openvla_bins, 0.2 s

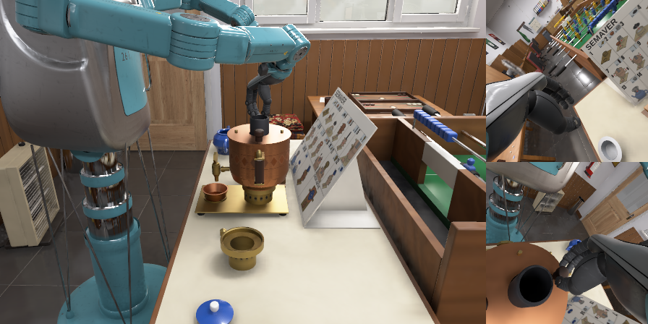R 46 -127 1031, 1 92 39, -56 -31 77, 18, tips 15 31 123, 24 64 125, 6 63 124. L 118 -311 1334, 9 92 39, -99 7 9, 28, tips 16 -25 124, 24 -68 125, 6 -68 126. Base. Camera 529, -1 -92 -40

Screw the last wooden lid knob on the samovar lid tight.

128 128 128 129 202 161 8 128 128 128 128 128 128 128 128 128 128 128 128 128 128 128 73 128 128 128 128 128 128 128 128 128 128 128 128
